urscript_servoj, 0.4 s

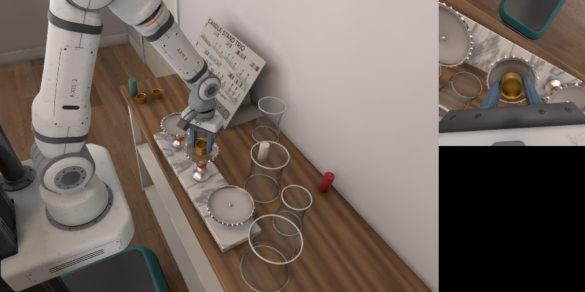R joints -7 14 133 0 33 -29, 424 41 168, 0 0 -100, -58 82 0, 41. Torso joints 480. Base. Camera 117 -595 865, 36 62 -70, 89 -45 6
servoj([-0.1153, 0.2413, 2.3217, -0.0057, 0.5789, -0.4980])
rq_move(159)
set_torso([0.480])
set_base([0.000, 0.000, 0.0000])

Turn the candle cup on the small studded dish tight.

servoj([-0.1114, 0.2426, 2.3166, 0.0112, 0.5810, 0.3957])
rq_move(173)
